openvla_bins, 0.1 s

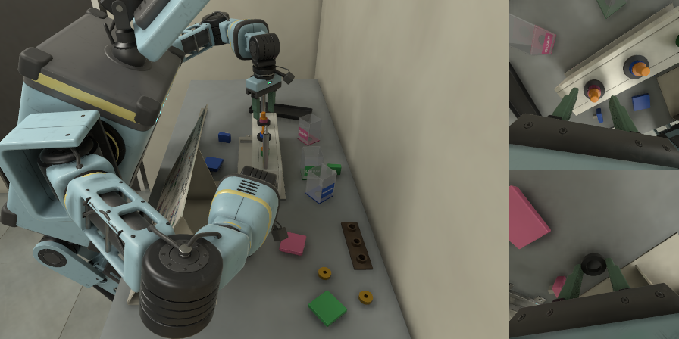R -26 186 851, -14 74 66, -50 52 -69, 43. L 30 -187 1137, 1 79 61, -71 44 -56, 57. Base. Camera 690, 0 -80 -60

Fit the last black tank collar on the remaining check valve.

129 114 120 128 132 130 75 121 119 121 128 128 128 131 128 128 128
